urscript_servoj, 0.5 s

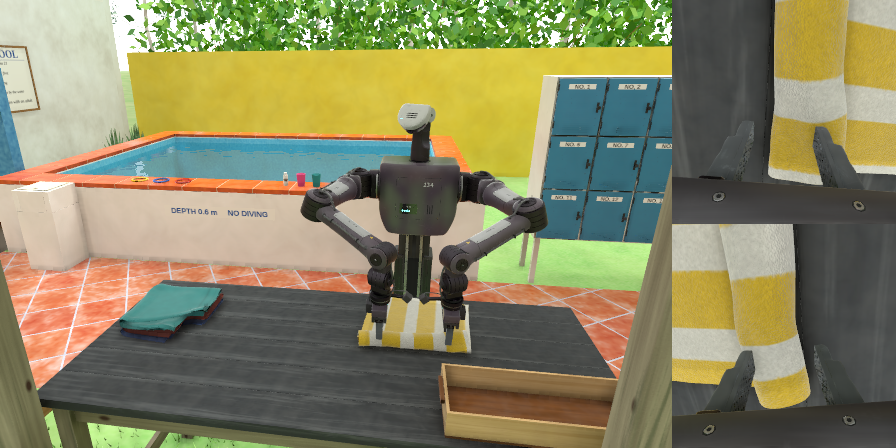R joints 90 25 -113 89 -71 8 64, 458 -109 69, -14 1 -99, 99 0 -14, 52. L joints 90 25 -111 89 -72 7 64, 457 111 69, -14 0 -99, -99 0 14, 52. Torso joints 765. Base. Camera 1750 -44 898, -93 -15 -34, -16 99 -1
servoj([1.5787, 0.4350, -1.9635, 1.5582, -1.2366, 0.1385, 1.1182]) # right
rq_move(135) # right
servoj([1.5667, 0.4425, -1.9458, 1.5599, -1.2524, 0.1226, 1.1167]) # left
rq_move(135) # left
set_torso([0.765])
set_base([0.000, 0.000, 0.0000])

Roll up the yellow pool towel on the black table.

servoj([1.5443, 0.3625, -1.9823, 1.4049, -1.2722, 0.2490, 1.0375]) # right
rq_move(142) # right
servoj([1.5538, 0.3947, -1.9891, 1.4806, -1.2497, 0.2148, 1.0835]) # left
